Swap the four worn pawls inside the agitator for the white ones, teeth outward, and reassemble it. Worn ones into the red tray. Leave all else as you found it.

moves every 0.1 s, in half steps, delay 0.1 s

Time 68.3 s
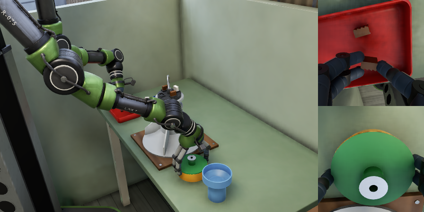C528 R516676468500600500411500454100t500443645i512560647m488560647e431571442 L441675581500600499520499402015t500516645i512482647m488484646e394581534

hold
hold
hold
hold
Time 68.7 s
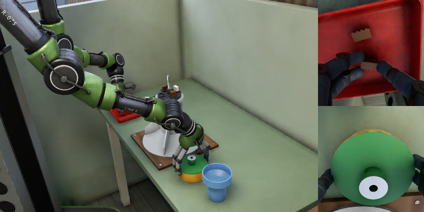C528 R516676468500600500411500454100t500443645i512560647m488560647e431571442 L441680581500600500520500402015t500516645i512482647m488484646e396581536

Lt500497499i500504498
Lt500499500i500502500m500501500
Lt500501500i500499500m500499500
Lt500502500i500498500m500498500
Lt500503500i500497500m500496500
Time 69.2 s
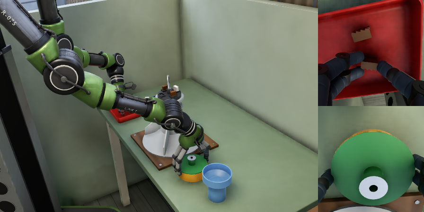C528 R516676468500600500411500454100t500443645i512560647m488560647e431571442 L441680581500600500520500402017t500516645i512482647m488483646e396581536

Lt500504500i500496500m500495500
Lt500504500
Lt500504500i500499500m500499500
Lm500499500
